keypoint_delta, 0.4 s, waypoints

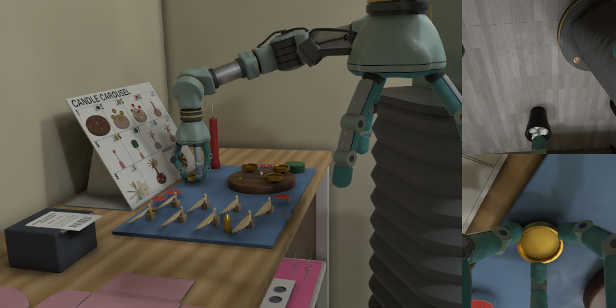R -113 359 1311, 0 100 0, 98 0 -20, 39, tips 0 -27 146, 24 14 146, -24 14 146. L 167 134 522, 0 100 0, -15 0 99, 142, tips 0 82 147, 71 -41 147, -71 -41 147. Base. Camera 389, -1 23 97, 100 4 0

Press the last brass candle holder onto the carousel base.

R505480497515500497483500504t500531482i461477471m538478472 L500500500 B500500500
